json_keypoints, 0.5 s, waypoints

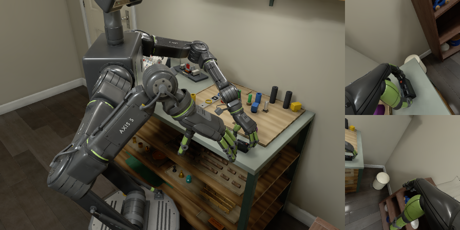R 316 -463 358, 0 0 -100, 100 0 0, 96, tips 15 -12 123, 21 106 124, 4 106 125, -13 107 122, -28 104 102. L 531 -41 41, 0 0 -100, -76 65 0, 56, tips 15 -9 125, 24 -80 126, 6 -80 125, -10 -40 66, -21 -39 60. Base. Camera 248 -975 801, -2 84 -55, 100 2 -1
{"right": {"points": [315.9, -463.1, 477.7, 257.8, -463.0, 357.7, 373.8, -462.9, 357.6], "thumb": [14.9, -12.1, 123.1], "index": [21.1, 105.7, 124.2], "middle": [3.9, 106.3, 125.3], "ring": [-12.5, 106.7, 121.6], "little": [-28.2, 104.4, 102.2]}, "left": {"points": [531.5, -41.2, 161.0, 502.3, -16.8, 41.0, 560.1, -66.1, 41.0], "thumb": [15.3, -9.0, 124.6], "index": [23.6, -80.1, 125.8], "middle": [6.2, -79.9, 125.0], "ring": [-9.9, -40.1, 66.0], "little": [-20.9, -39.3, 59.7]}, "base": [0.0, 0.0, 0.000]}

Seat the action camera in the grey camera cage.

{"right": {"points": [315.9, -463.1, 477.6, 257.7, -463.1, 357.6, 373.7, -463.0, 357.5]}, "left": {"points": [527.6, -24.8, 190.0, 504.5, -7.6, 69.9, 550.7, -42.8, 70.0], "thumb": [18.2, -51.0, 113.9], "index": [21.7, -58.8, 121.2], "middle": [5.4, -57.2, 118.9], "ring": [-9.9, -40.1, 60.9], "little": [-20.2, -40.4, 55.1]}}
